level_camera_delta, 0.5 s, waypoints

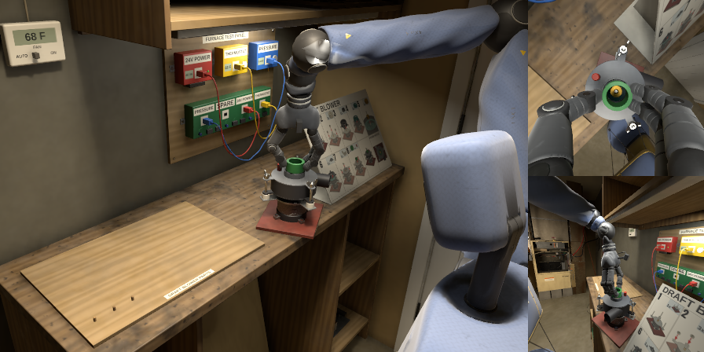R 102 472 1119, 3 97 24, 100 -3 2, 41, tips 0 -32 176, 15 32 178, -15 31 178. Base. Camera 654, 2 42 91, 100 -4 0

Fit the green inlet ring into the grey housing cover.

R500507500500500500485t500508498i500491497m500494499 B500500500
